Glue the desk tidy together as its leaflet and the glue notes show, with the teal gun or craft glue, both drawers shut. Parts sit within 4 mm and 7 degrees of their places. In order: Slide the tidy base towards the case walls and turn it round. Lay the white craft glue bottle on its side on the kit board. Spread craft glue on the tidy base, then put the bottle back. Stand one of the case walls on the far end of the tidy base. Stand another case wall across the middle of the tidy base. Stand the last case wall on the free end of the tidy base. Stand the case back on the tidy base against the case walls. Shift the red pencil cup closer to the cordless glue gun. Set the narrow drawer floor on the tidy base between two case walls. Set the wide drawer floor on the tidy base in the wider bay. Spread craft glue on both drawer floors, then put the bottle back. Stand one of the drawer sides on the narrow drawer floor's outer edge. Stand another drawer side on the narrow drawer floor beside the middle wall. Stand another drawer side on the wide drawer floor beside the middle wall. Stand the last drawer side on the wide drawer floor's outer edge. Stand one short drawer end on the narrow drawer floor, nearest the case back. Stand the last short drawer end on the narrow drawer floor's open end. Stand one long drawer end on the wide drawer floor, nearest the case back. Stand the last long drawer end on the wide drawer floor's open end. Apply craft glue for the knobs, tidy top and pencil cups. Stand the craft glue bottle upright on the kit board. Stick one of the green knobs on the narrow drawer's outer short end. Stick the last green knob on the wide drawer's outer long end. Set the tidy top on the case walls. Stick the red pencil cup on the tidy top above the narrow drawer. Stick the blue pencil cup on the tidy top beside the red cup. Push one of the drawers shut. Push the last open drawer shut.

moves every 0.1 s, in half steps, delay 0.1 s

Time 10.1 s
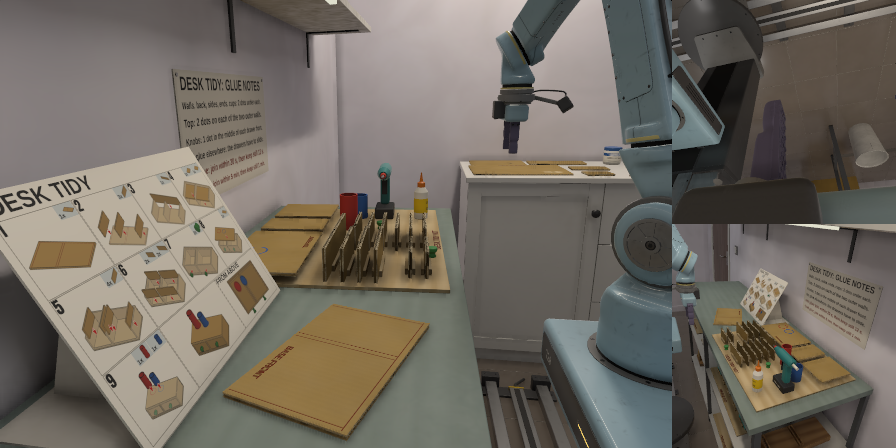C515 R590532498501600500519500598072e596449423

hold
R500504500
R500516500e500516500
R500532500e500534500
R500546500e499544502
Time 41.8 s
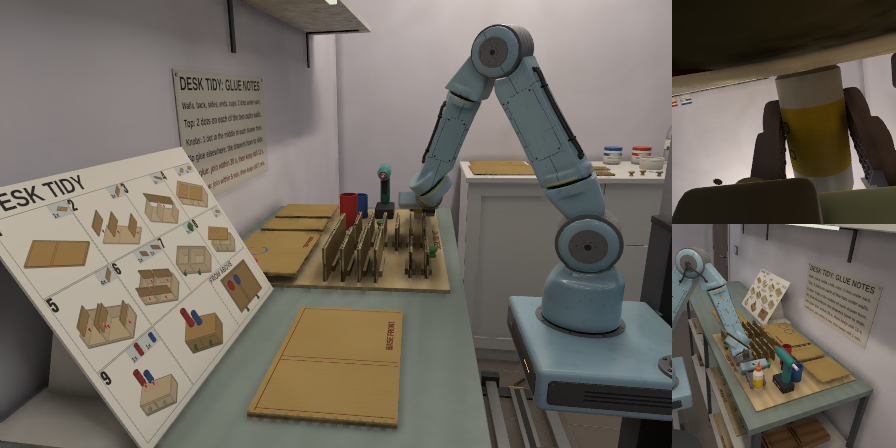C515 R560579572513553584401500516037e582481499

R500492500470500505500
R501494498466500505500
R499498497466500505500
R499500497466500505500
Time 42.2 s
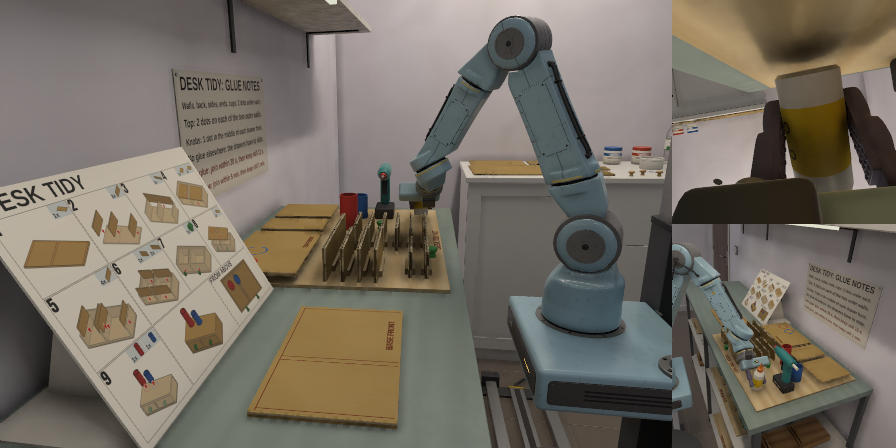C515 R560577572511573567401500516037e591477498

R500500496463500506500
R500500496463502506500
R499502497463500506500
R499504497463500506500
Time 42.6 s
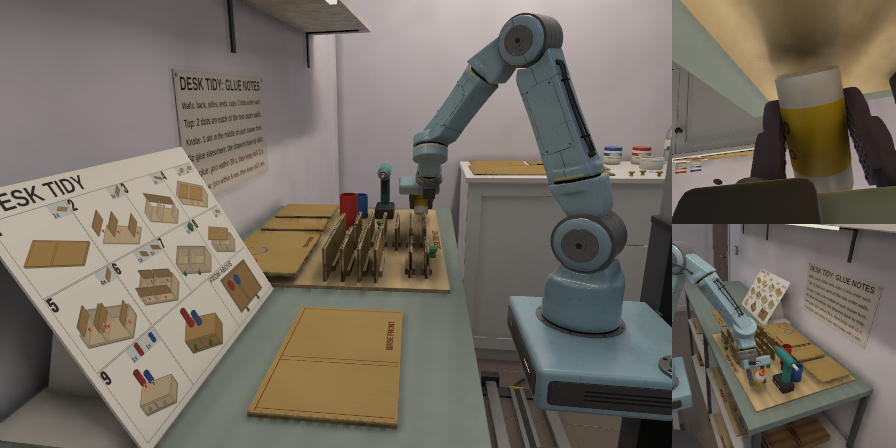C515 R560577571508587549401500516037e595477500

R500504496463500506500
R498504495463500506500
R500504496463500506500
R500504496463500506500
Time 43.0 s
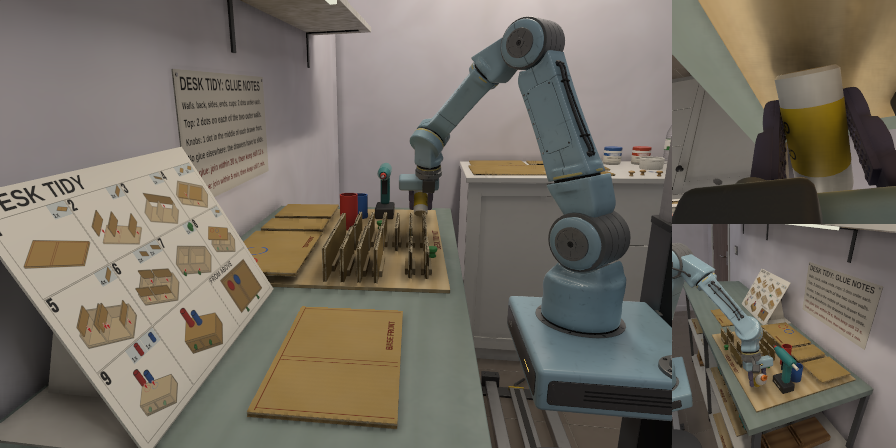C515 R560578570504597523401500516037e599478507

R500506496464500504500
R498506495461500505500
R500506496463500506500e514520552
R500506496464500504500
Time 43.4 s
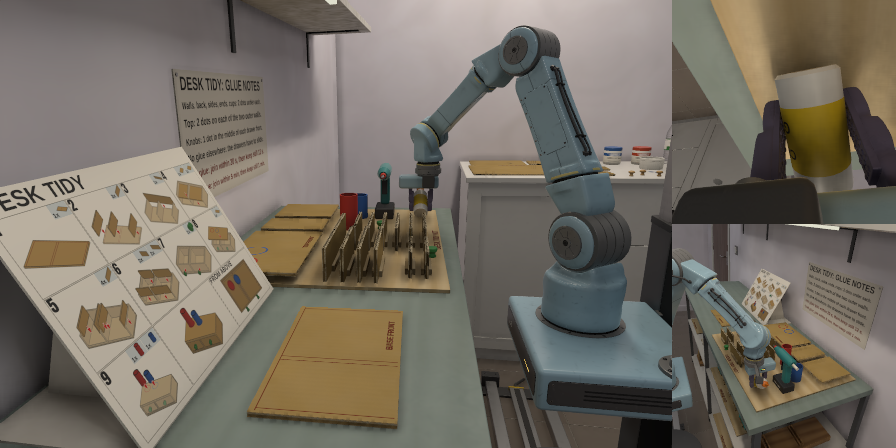C515 R559579569499600496401500516037e601481517

R500506496463500506500
R500506496463500506500
R502506496466500505500
R499508497469500504500e510532550
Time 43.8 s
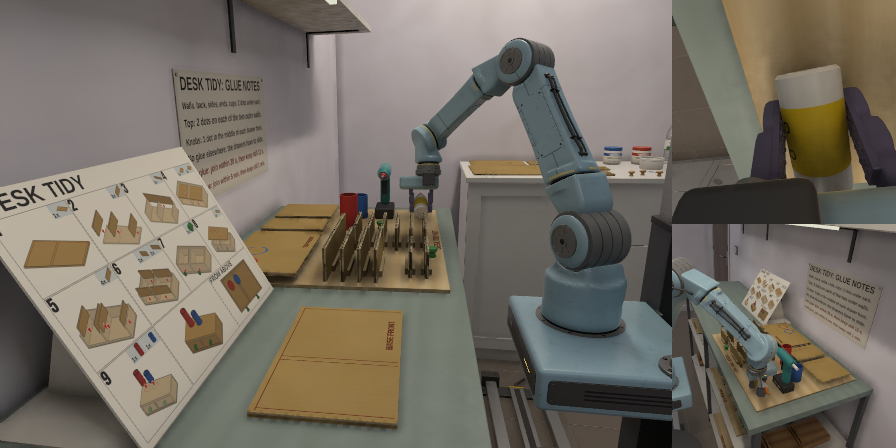C515 R559581568495594466401500516037e604488530

R499508497471500503500e519532550
R501510498479500502500e519528541
R501510498487500503500e512520529
R500506500495502502500e506510514
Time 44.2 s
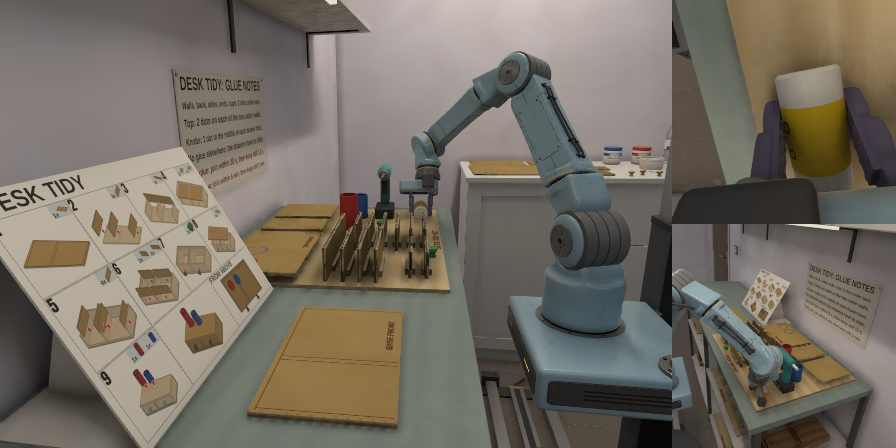C515 R559583568493587452401500515037e607493538

hold
hold
R500502500500500500510
R500502500500500500507
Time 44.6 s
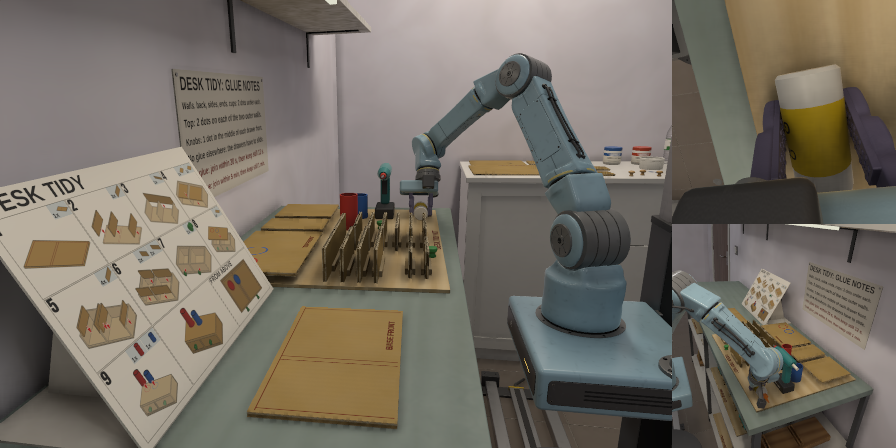C515 R559583568491587451401500516037e608494540

hold
hold
hold
R503500499
